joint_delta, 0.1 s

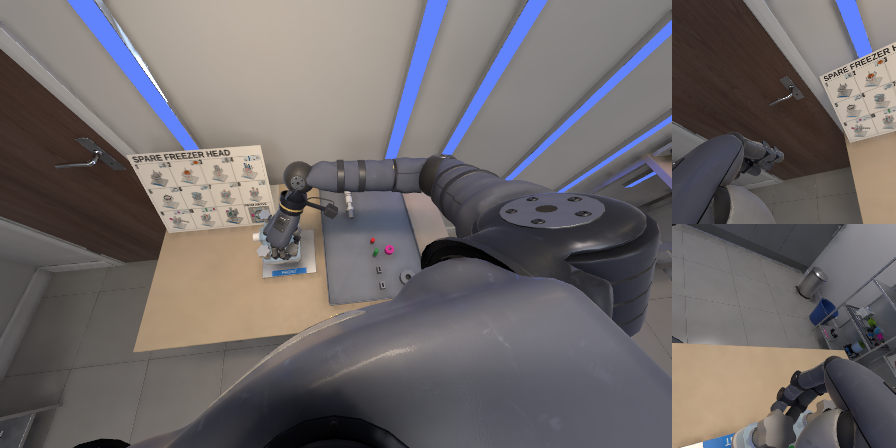R joints 45 33 -71 102 84 -69 -59, 374 -32 195, -1 -1 -100, -44 90 0, 25, tips 15 25 124, 23 65 125, 6 65 124, -10 41 57, -21 41 52. L joints 15 69 29 118 75 -103 18, 415 448 536, 0 0 -100, -100 0 0, 96, tips 15 12 123, 21 -106 124, 4 -106 125, -13 -107 122, -28 -104 102. Torso joints 901. Base. Head -29 62. Camera 107 -31 792, 41 -22 -89, -48 -88 0

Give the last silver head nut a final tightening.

R438551523598330605792482t502526491i498489497m500489495r499501499l500500500 L499498504501500497499500 B500500500 E500500
